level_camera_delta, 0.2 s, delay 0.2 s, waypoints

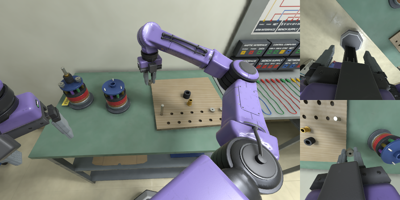R -1 410 485, 0 100 -1, -95 0 -32, 24. L -239 285 120, 0 100 0, 82 0 57, 94. Base. Head -34 49. Camera 591, 0 75 66, 100 0 0

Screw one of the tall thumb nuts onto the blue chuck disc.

R392476525500460501490 L500500500500500500500 B501500499 E502499
